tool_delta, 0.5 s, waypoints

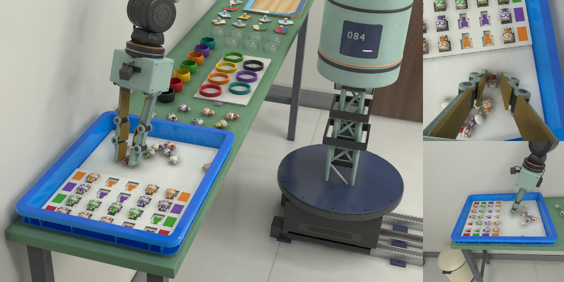R -177 808 1297, -16 95 -26, -84 0 54, 31. Camera 847, 1 51 86, 100 -3 0

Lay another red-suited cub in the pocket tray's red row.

R502500493499501502488
